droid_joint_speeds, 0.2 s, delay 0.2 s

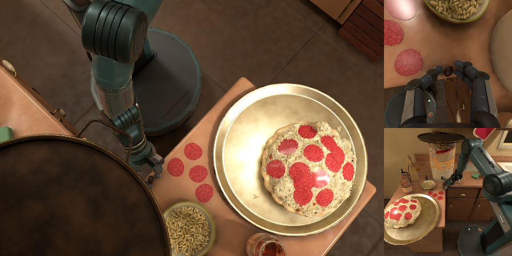R joints -9 75 60 105 120 26 -91, 447 -314 17, 53 -24 -82, -8 -97 23, 20, tips 0 -17 121, 10 17 123, -10 17 123. Torso joints 816. Camera 580 -305 972, -15 16 -97, 74 68 0

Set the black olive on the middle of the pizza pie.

[0.00, 0.00, 0.00, 0.00, 0.00, 0.00, 0.00, 0.89, 0.000, 0.000, 0.000, 0.000, 0.000, 0.000, 0.000, 0.000, 0.000, 0.000]
